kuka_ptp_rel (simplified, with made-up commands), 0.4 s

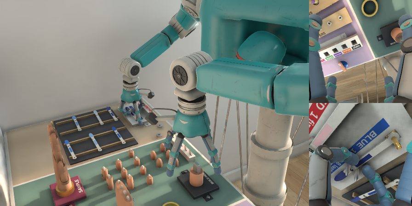R joints -47 47 13 111 46 -70 15, 79 -566 11, -3 -7 -100, 94 -35 0, 12, tips 0 -13 111, 90 0 114, 0 12 111, -89 0 114. L joints 85 14 -81 94 -97 82 6, 350 -46 211, 0 0 -100, 0 -100 0, 126, tips 0 73 123, 73 0 123, 0 -73 123, -73 0 123. Torso joints 574. Base. Camera 817 310 666, -62 -62 -47, -69 72 -4

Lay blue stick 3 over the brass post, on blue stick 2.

R: PTP_REL {A1 -0.91, A2 2.34, A3 3.24, A4 1.16, A5 4.64, A6 -1.92, A7 -0.78}
R: GRIP(12.6)
R: SET_thumb({thumb_x 0.0, thumb_y -1.2, thumb_z 0.1})
R: SET_index({index_x 2.5, index_y 0.0, index_z -1.9})
R: SET_ring({ring_x -3.4, ring_y 0.0, ring_z -3.0})
L: PTP_REL {A1 0.00, A2 -0.06, A3 0.00, A4 -0.14, A5 0.02, A6 0.00, A7 -0.08}
